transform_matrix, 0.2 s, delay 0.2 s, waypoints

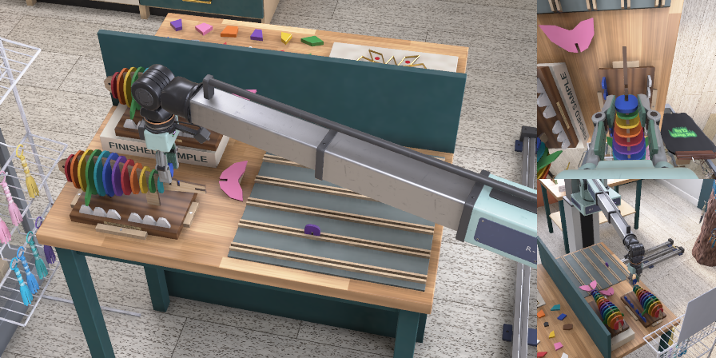R 994 -235 138, -1 0 -100, 0 100 0, 35. Base. Camera 412 955 1384, 20 -68 -70, -97 -25 -4
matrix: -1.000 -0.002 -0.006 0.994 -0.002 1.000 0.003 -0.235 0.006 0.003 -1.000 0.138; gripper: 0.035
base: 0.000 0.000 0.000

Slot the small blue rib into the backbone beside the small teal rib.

matrix: -1.000 -0.002 -0.007 0.994 -0.002 1.000 0.003 -0.235 0.007 0.003 -1.000 0.116; gripper: 0.000
